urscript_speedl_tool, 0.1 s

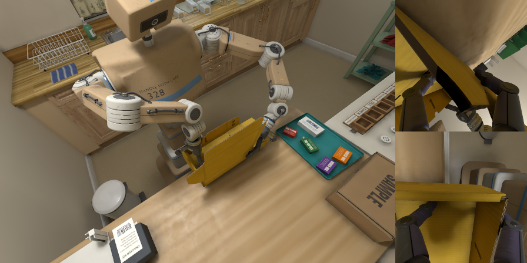R -103 727 397, -13 99 3, -55 -10 83, 90, tips 0 -53 147, 0 53 147. L 134 718 401, -64 51 -58, 24 -58 -78, 62, tips 0 34 146, 0 -45 147. Base. Camera 1609, -9 80 60, 99 12 0

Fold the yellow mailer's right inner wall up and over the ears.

speedl(in_tool([0.000, 0.000, 0.000, 0.00, 0.00, 0.00]), a=5) # right
rq_move(72) # right
set_thumb([0.000, -0.015, 0.003]) # right
set_index([0.000, 0.000, 0.000]) # right
speedl(in_tool([0.000, 0.000, 0.000, 0.00, 0.00, 0.00]), a=5) # left
rq_move(73) # left
set_thumb([0.000, 0.000, 0.000]) # left
set_index([0.000, 0.015, 0.005]) # left
set_base([0.000, 0.000, 0.00])
